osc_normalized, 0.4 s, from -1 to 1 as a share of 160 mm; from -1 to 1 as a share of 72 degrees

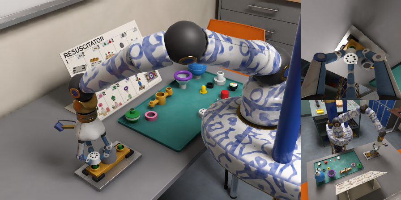R 426 384 89, -1 0 -100, 11 -99 0, 31, tips 0 -24 145, 20 12 145, -20 12 145. Base. Camera -248 896 833, 54 -64 -55, -78 -63 -3

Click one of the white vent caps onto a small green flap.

[0.004, 0.003, -0.047, 0.000, 0.001, -0.007, 0.77, 0.000, 0.000, 0.000, 0.000, 0.000, 0.000, 0.000, 0.000, 0.000, 0.000, 0.000, 0.000]
